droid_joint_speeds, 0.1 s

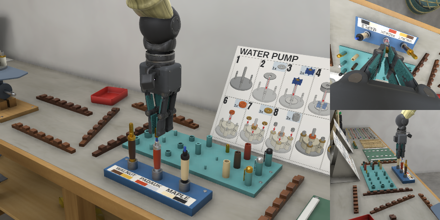R joints 142 9 4 108 -18 -36 2, 718 -252 157, 0 0 -100, -17 98 0, 9. Torso joints 647. Base. Camera 185 -852 509, 63 69 -37, 74 -67 0

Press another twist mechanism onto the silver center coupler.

[-0.04, -0.02, 0.00, 0.01, 0.00, 0.05, 0.01, 1.00, 0.000, 0.000, 0.000, 0.00]
